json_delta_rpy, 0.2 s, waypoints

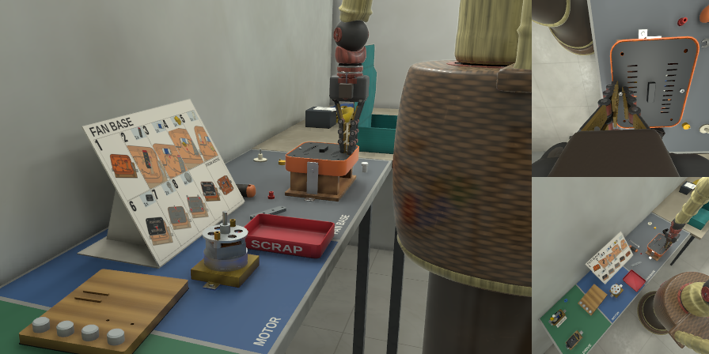R 417 -276 118, -1 0 -100, 99 17 -1, 7. Base. Camera -88 995 414, 49 -83 -27, -86 -51 0

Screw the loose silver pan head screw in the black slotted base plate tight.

{"arm": {"position": {"x": 2.7, "y": 0.1, "z": -0.7}, "rotation": {"roll": 0.0, "pitch": 0.1, "yaw": -21.2}, "grip": 0.00}}
